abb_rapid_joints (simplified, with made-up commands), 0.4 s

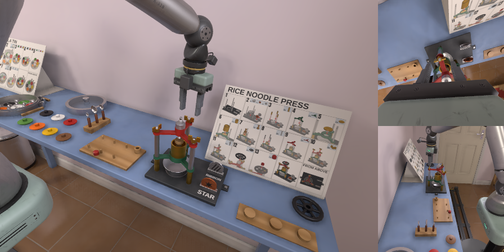R joints 36 25 -1 91 0 64 -25, 472 -317 226, -1 0 -100, -20 -98 0, 49. Torso joints 518. Base. Camera -41 -518 490, 80 31 -51, 41 -91 9
MoveAbsJ [35.6,25.5,-0.9,90.8,0.2,63.9,-24.9], v10, fine, tool0;
g_MoveTo 49.4;
Set_torso [517.9];
Set_base [0.0,0.0,0.0];

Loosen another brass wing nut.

MoveAbsJ [35.7,27.9,0.1,92.9,-0.3,59.4,-29.3], v100, fine, tool0;
